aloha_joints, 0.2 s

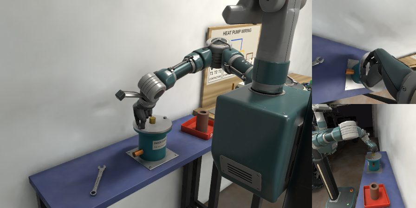R joints 104 23 -106 113 65 -92 117, 510 -4 930, -2 0 -100, 90 -44 -1, 3, tips 18 34 106, 18 60 109, 7 45 63, -10 43 56, -22 42 51. Torso joints 633. Camera -198 606 1407, 66 -65 -38, -69 -72 2
[1.818, 0.398, -1.855, 1.968, 1.140, -1.597, 2.046, 0.03, 0.018, 0.034, 0.106, 0.018, 0.060, 0.109, 0.007, 0.045, 0.063, -0.010, 0.043, 0.056, -0.022, 0.042, 0.051, 0.633]

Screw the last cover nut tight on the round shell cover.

[1.838, 0.540, -1.883, 2.054, 1.042, -1.311, 1.659, 0.07, 0.018, 0.031, 0.106, 0.018, 0.062, 0.108, 0.007, 0.044, 0.063, -0.010, 0.043, 0.056, -0.022, 0.042, 0.051, 0.633]
